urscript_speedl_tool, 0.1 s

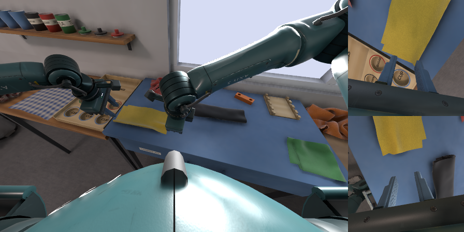R 17 333 264, 5 93 38, 23 -38 90, 34. L -244 336 330, 9 94 33, -5 33 -94, 36. Base. Head 0 49. Camera 1210, 0 75 66, 100 0 0

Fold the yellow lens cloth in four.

speedl(in_tool([-0.140, 0.048, -0.051, 0.38, -0.11, 0.06]), a=5) # right
rq_move(168) # right
speedl(in_tool([0.023, -0.041, -0.038, -0.46, -0.22, -0.47]), a=5) # left
rq_move(160) # left
set_base([0.000, 0.000, 0.00])
set_head([0.00, 0.00])
